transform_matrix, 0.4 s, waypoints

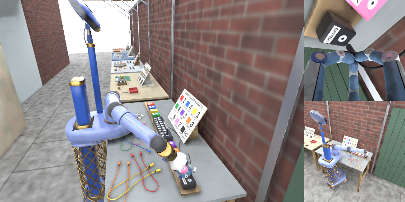R 429 -611 939, 66 -6 -75, 74 20 64, 2, tips 0 -9 132, 11 4 133, -6 2 134. Base. Camera 112 -1262 1618, 17 91 -38, 98 -19 -2
matrix: -0.111 0.743 0.660 0.429 0.978 0.198 -0.059 -0.611 -0.174 0.639 -0.749 0.939; gripper: 0.002; thumb: 0.000 -0.009 0.132; index: 0.011 0.004 0.133; middle: -0.006 0.002 0.134
base: 0.000 0.000 0.000

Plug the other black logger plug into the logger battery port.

matrix: -0.112 0.749 0.653 0.428 0.985 0.171 -0.026 -0.614 -0.131 0.640 -0.757 0.935; gripper: 0.000; thumb: 0.000 -0.001 0.127; index: -0.004 -0.002 0.122; middle: 0.010 -0.005 0.121
